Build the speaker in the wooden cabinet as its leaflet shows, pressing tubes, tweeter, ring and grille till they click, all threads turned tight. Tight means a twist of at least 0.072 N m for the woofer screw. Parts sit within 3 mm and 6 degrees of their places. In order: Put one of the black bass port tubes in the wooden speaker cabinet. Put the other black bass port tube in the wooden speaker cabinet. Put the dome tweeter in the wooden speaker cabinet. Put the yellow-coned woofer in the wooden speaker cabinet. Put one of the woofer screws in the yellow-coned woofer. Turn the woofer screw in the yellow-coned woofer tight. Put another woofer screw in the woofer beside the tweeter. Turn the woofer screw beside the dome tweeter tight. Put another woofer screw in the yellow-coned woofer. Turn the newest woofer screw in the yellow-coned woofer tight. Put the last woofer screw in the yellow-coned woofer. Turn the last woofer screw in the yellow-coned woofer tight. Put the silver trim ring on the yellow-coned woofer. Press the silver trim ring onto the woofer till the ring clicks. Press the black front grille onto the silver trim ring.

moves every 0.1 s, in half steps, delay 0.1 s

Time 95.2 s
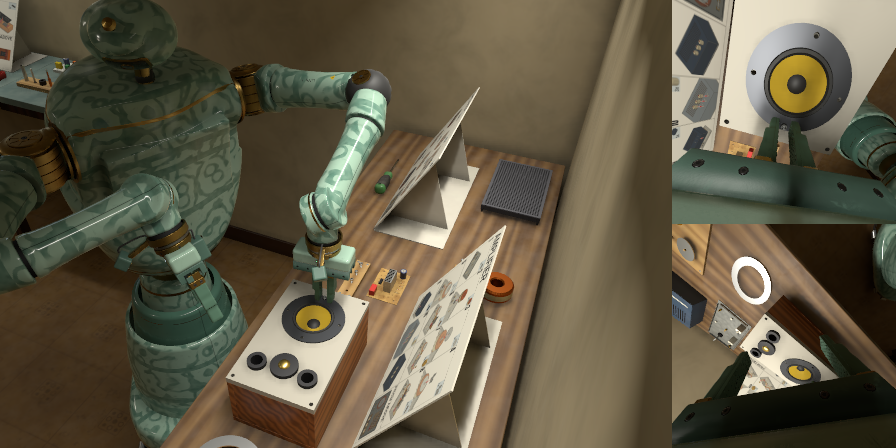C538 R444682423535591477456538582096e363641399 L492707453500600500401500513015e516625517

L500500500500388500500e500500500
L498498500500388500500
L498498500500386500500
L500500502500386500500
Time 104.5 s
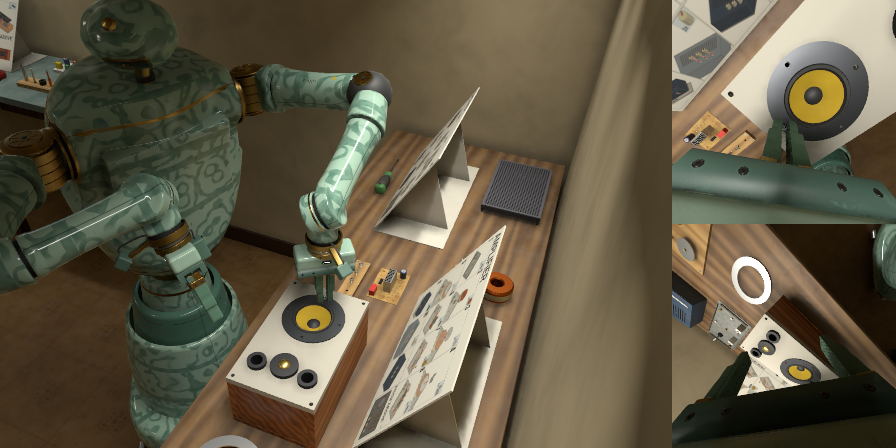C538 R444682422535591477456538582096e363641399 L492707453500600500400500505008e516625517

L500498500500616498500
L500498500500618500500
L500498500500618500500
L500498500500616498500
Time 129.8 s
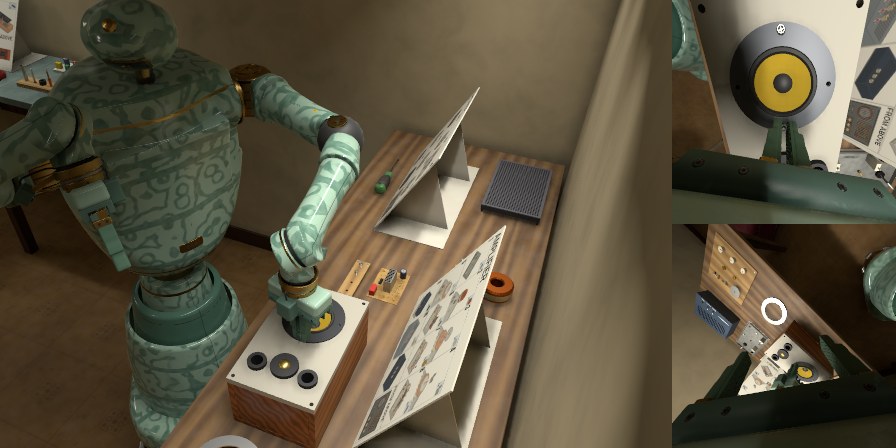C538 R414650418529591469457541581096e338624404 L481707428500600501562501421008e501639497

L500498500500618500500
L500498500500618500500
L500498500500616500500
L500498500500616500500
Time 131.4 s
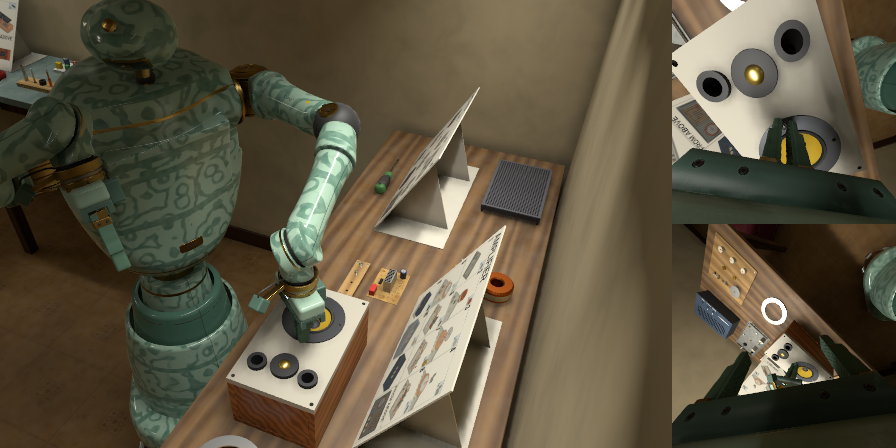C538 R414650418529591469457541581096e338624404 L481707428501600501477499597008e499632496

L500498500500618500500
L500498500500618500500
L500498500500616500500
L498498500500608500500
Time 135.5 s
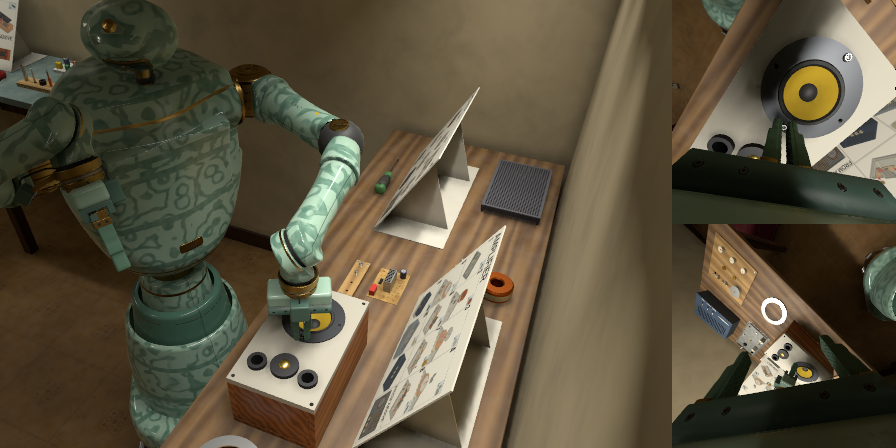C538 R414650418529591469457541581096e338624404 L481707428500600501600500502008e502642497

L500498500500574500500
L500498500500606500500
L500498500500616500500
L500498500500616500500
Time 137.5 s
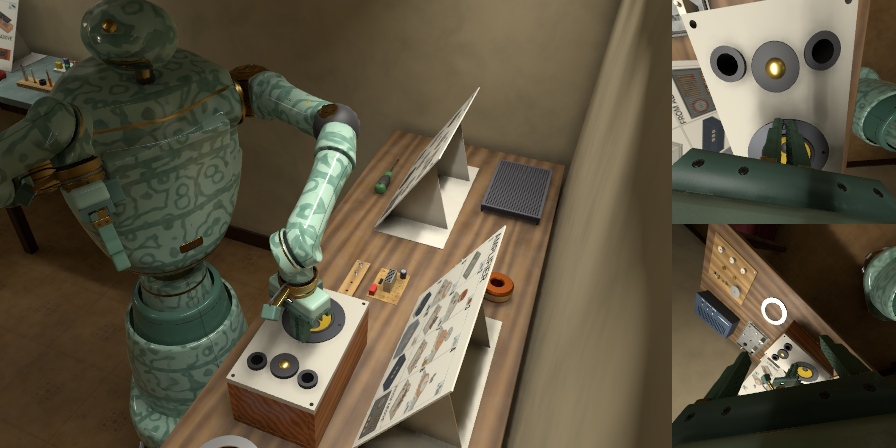C538 R414650418529591469457541581096e338624404 L481707428501600501447500585008e500632496

L500498500500618500500
L500498500502618500500
L500498500502616500500
L500498498500616500500
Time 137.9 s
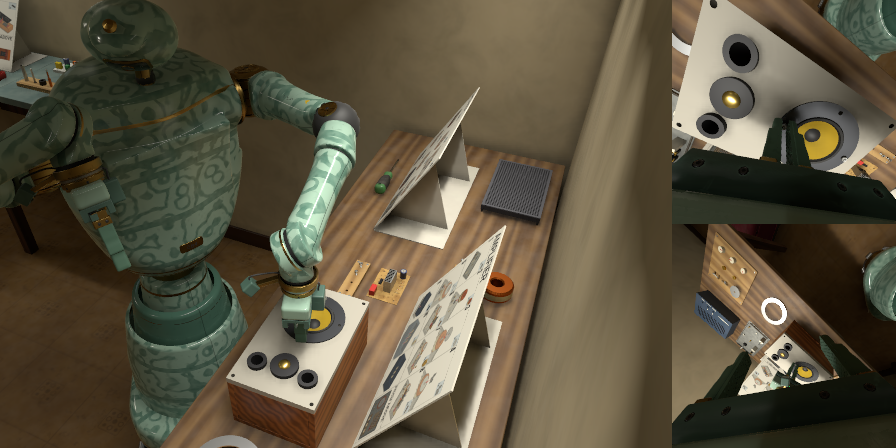C538 R414650418529591469457541581096e338624404 L481707428501600501533499594008e499632496

L500498498500616500500
L500498498500590500500
L500498498500544500500
L500498498498484500510
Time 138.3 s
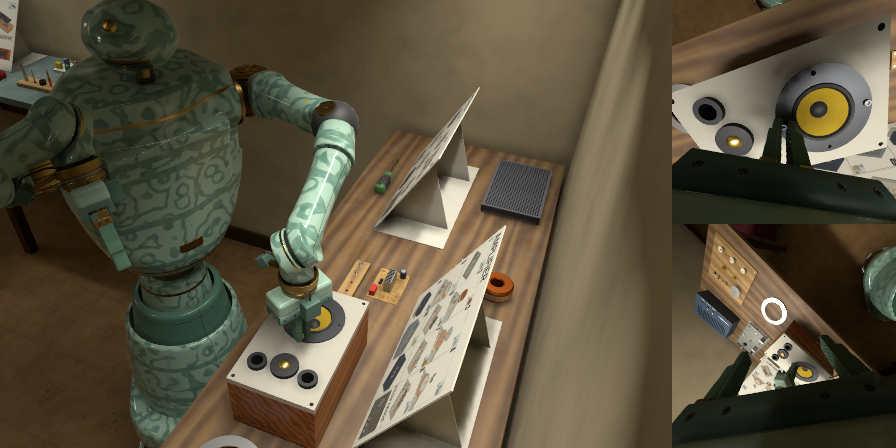C538 R414650419529591469457541581096e338624404 L481707428500600501588499548008e499631496

L500496498498426500507
L500496498498394500500
L500496498498384500500
L500496498498382500500
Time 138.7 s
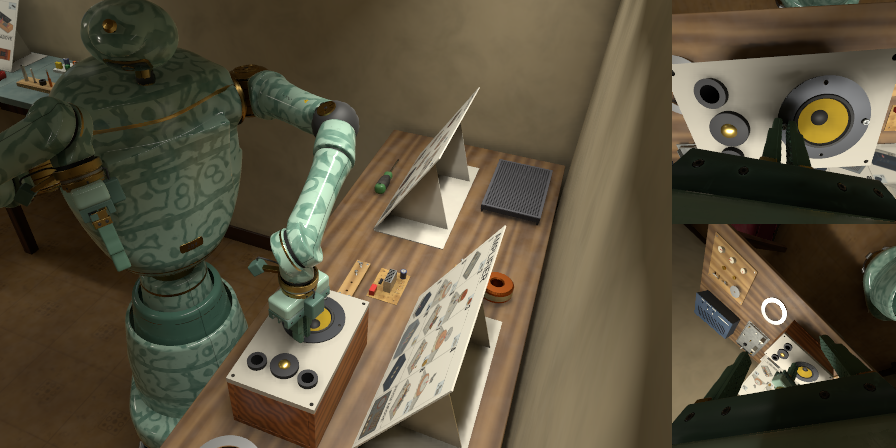C538 R414650418529591469457541581096e338624404 L481707428500600501549499587008e499631496

L500496498498382500500
L500500502500382500500
L500500502500384500500
L500500502498386500500
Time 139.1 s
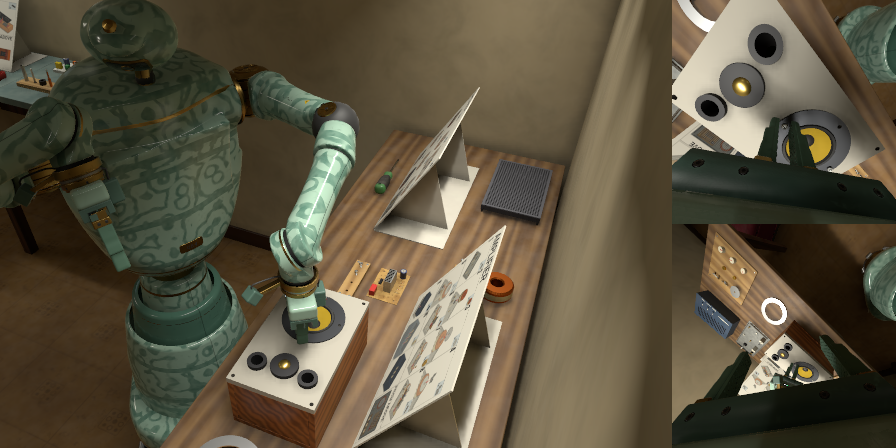C538 R414650418529591469457541581096e338624404 L481707428501600501462499593015e499632496

L500500502498386500500
L498498502500386500500
L500498500500384500500
L500500500500384500500
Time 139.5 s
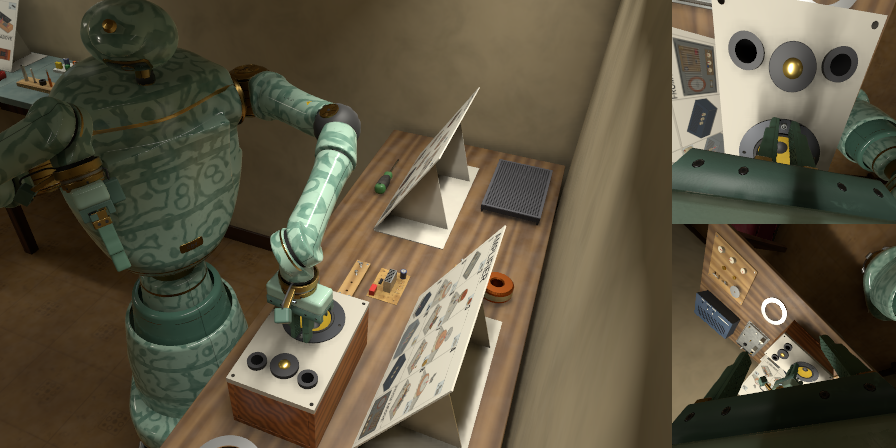C538 R414650418529591469457541581096e338624404 L481707428500600501405500530015e500633496

L500500502498386500500
L500498502498386498500
L500498502500386500500e502514498
L498500500500384500500
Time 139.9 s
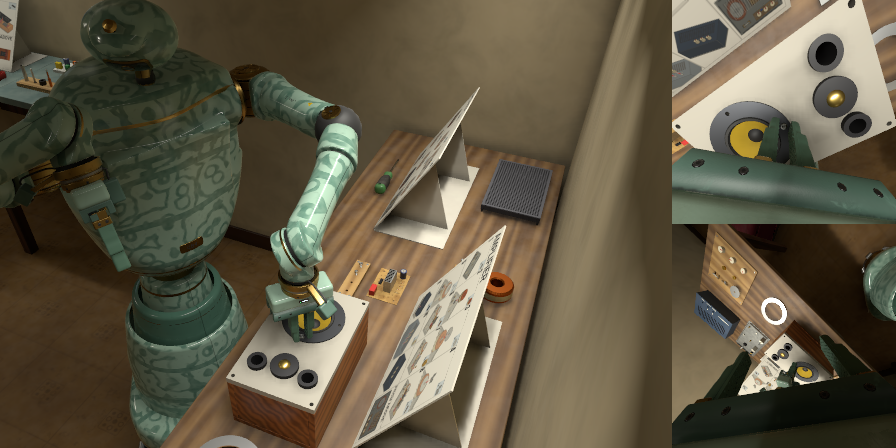C538 R414650418529591469457541581096e338624404 L481707428501600501416501446015e501635497

L500500500500384500500
L500498502500386500500
L500498502500386498500
L500500502500412500500
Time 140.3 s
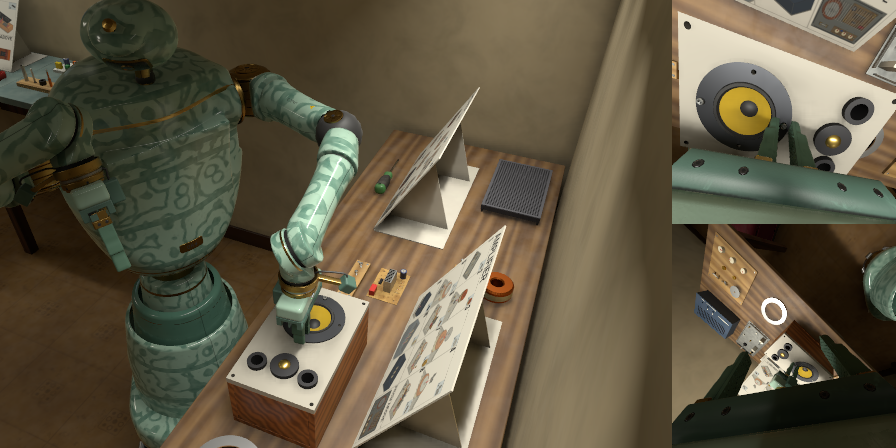C538 R414650418529591469457541581096e338624404 L481707428501600501488501401015e501637497

L498500500498458500500
hold
L500498502500500500500
hold
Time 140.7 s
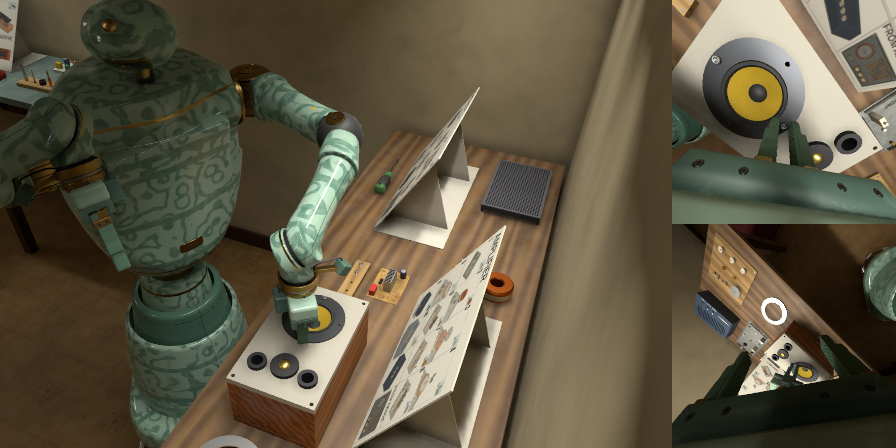C538 R414650418529591469457541581096e338624404 L481707428501600501518501402015e502638497

L500498500500500500485
hold
hold
hold
L500500500500526500500
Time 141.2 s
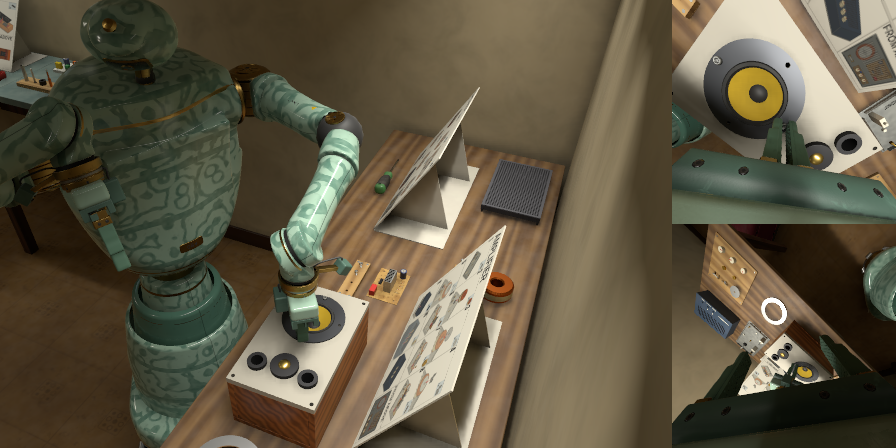C538 R414650418529591469457541581096e338624404 L481707428501600501518501402007e501638497

L500500500500572500500
L498500500500604500500
L498500500500612500500
L498500500502612500500
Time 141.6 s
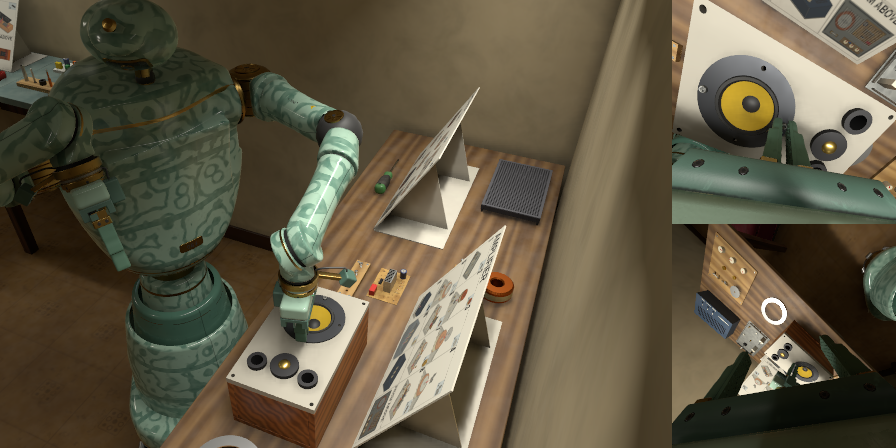C538 R414650418529591469457541581096e338624404 L481707428500600501461501408007e501636497

L498500500502612500500
L498500500500614500500
L498500500500614500500
L498500500500612500500
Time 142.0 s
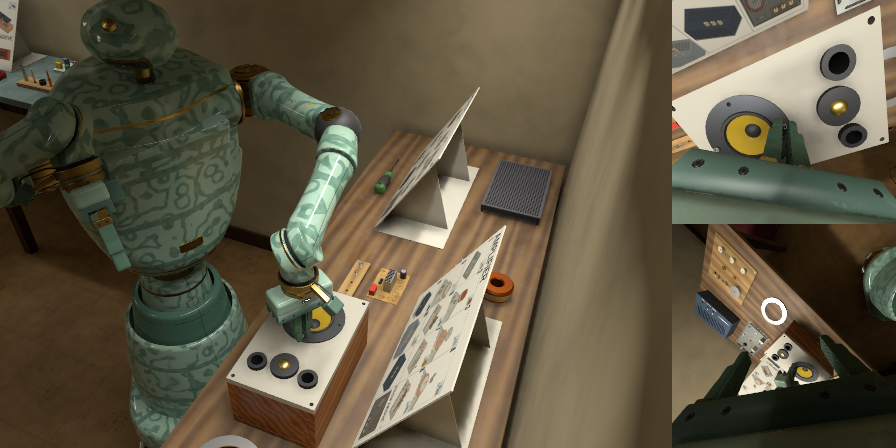C538 R414650418529591469457541581096e338624404 L481707428501600501405501470007e500634496

L498498500500612500500
L498498500500614500500
L498498500500614500500
L500498500500612500500
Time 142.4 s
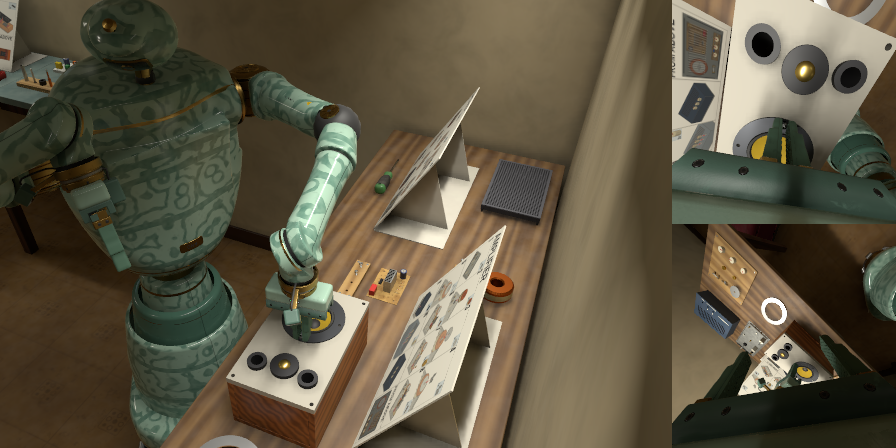C538 R414650418529591469457541581096e338624404 L481707428501600501415500553007e500633496

L500498500500612500500
L500498500500612500500
L500498500502614500500
L500498500502614500500
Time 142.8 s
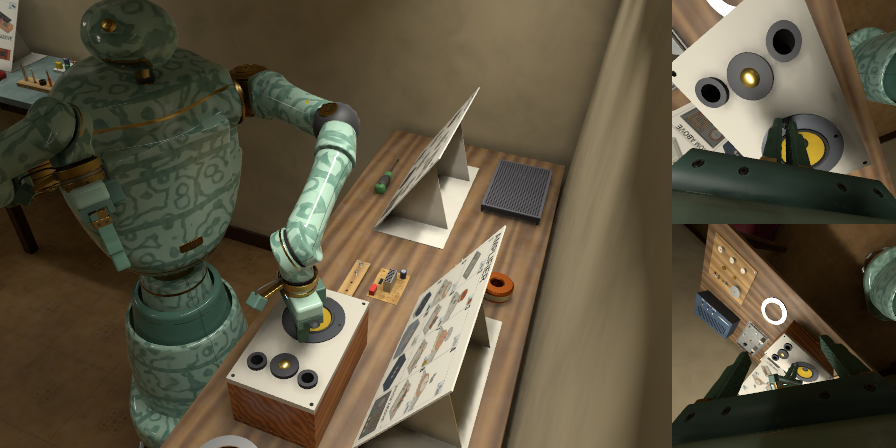C538 R414650418529591469457541581096e338624404 L481707428500600501485499599007e499632496

L500498500500612500500
L500498498500586500500
L500498498500542500500
L500498498498512500510
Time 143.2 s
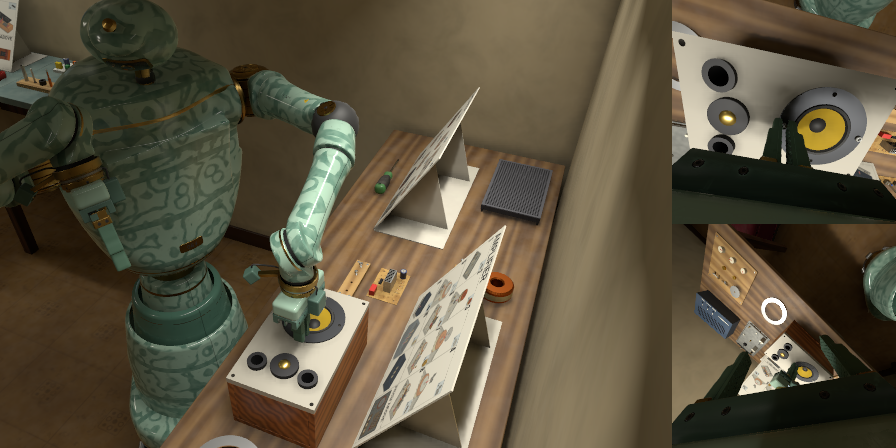C538 R414650419529591469457541581096e338624404 L481707428500600502553498585007e499631496

L500498498498502500508
hold
L500500502
L500500502500498500485
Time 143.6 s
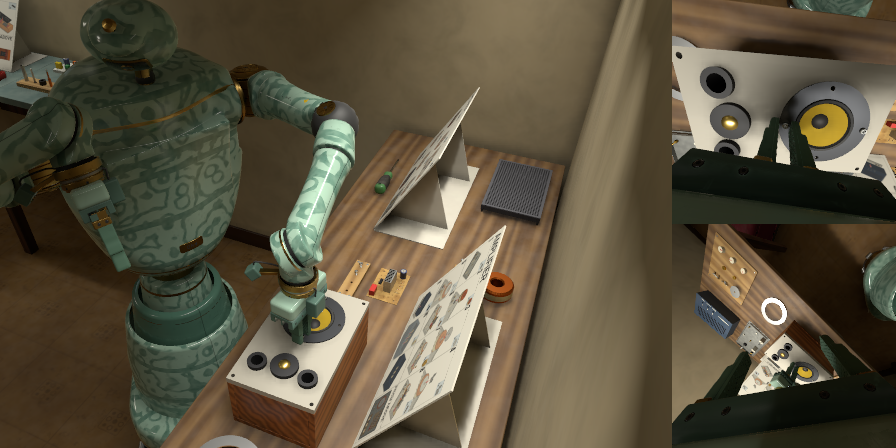C538 R414650418529591469457541581096e338624404 L481707428500600501555499584015e499631496

hold
hold
hold
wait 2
L500500500500508500500
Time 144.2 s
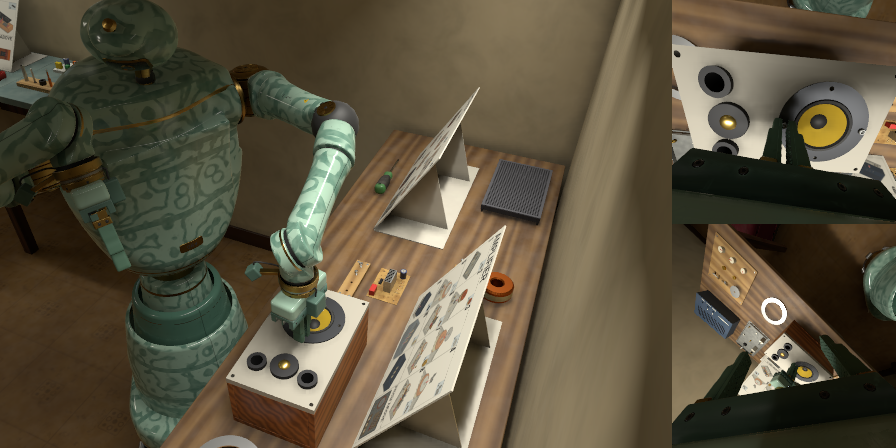C538 R414650418529591469457541581096e338624404 L481707428500600501554499584007e499631496

L500500500500516500500
L500500500500518500500
L500500500500494500500
hold
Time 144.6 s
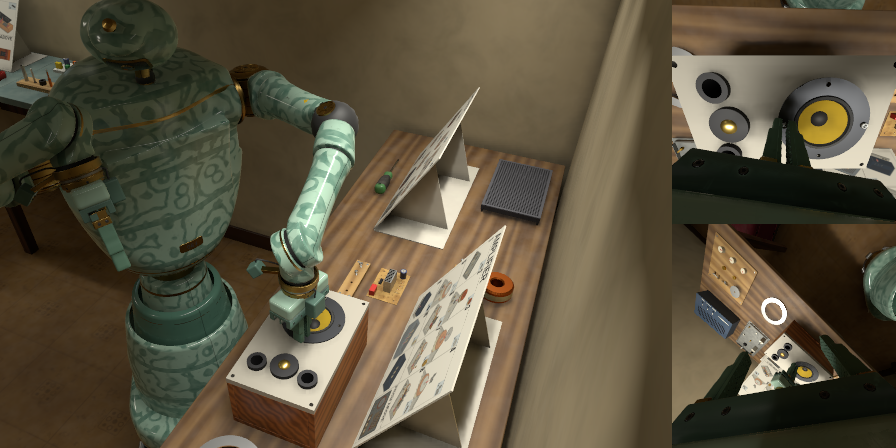C538 R414650418529591469457541581096e338624404 L481707428500600501558499581007e499631496

hold
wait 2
L500500500500500500511
hold
hold
